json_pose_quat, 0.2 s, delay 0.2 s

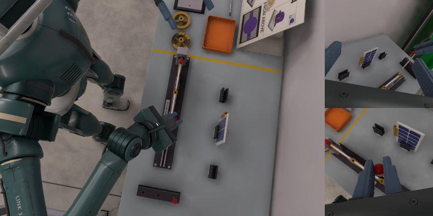R 423 -121 306, 50 49 -71, 71 -71 0, 14. L 416 148 409, 63 -72 -29, -72 -68 11, 110. Base. Camera 410 -262 1070, -4 21 -98, 98 18 0
{"right": {"position": [0.423, -0.121, 0.306], "rotation": [0.144, -0.854, -0.355, -0.352], "gripper": 0.014}, "left": {"position": [0.416, 0.148, 0.409], "rotation": [0.276, 0.749, -0.287, 0.529], "gripper": 0.110}, "base": [0.000, 0.000, 0.000]}

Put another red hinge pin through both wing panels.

{"right": {"position": [0.424, -0.031, 0.302], "rotation": [0.146, -0.854, -0.353, -0.353], "gripper": 0.000}, "left": {"position": [0.416, 0.149, 0.410], "rotation": [0.277, 0.749, -0.287, 0.529]}}
